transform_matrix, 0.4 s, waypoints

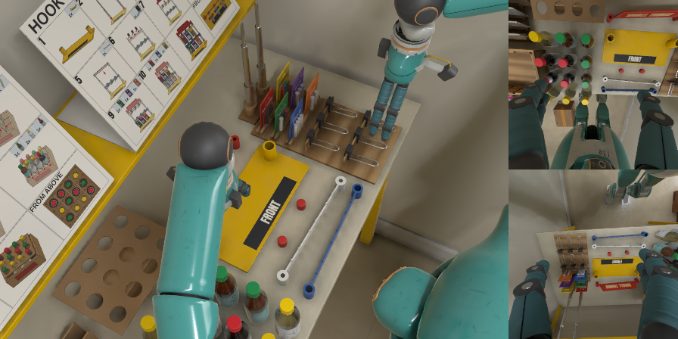R 304 -318 372, 0 0 -100, 0 100 0, 126, tips 0 -75 146, 12 74 147, -12 74 147. L 473 16 322, 0 0 -100, 0 -100 0, 126, tips 0 75 145, 12 -74 147, -12 -74 147. Base. Camera 168 352 1208, 30 -44 -85, -88 -48 -6
right matrix: -1.000 0.001 0.005 0.304 0.001 1.000 -0.003 -0.318 -0.005 -0.003 -1.000 0.372; gripper: 0.126; thumb: 0.000 -0.075 0.146; index: 0.012 0.074 0.147; middle: -0.012 0.074 0.147
left matrix: 1.000 0.000 0.002 0.473 0.000 -1.000 -0.001 0.016 0.002 0.001 -1.000 0.322; gripper: 0.126; thumb: 0.000 0.075 0.145; index: 0.012 -0.074 0.147; middle: -0.012 -0.074 0.147
base: 0.000 0.000 0.000

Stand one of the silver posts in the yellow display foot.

right matrix: -0.917 0.370 0.147 0.342 0.370 0.929 -0.030 -0.353 -0.148 0.027 -0.989 0.354
left matrix: 1.000 0.000 0.003 0.473 0.000 -1.000 -0.001 0.016 0.003 0.001 -1.000 0.322
